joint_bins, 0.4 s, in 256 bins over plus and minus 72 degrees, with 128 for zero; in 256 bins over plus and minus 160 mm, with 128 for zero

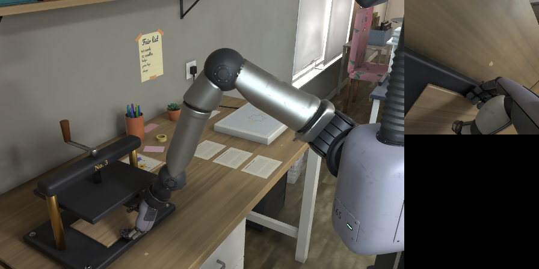R joints 128 18 -9 107 -8 17 -126, 532 -330 915, 64 -63 -44, 12 65 -75, 40, tips 12 13 104, 18 66 105, 4 65 105, -10 66 102. Torso joints 826. Camera 497 522 1564, -17 -89 -43, -98 19 -1

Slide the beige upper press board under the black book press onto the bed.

127 130 128 124 126 125 128 127 128 128 128 128 128 128 128 128 128 128 128 128 128
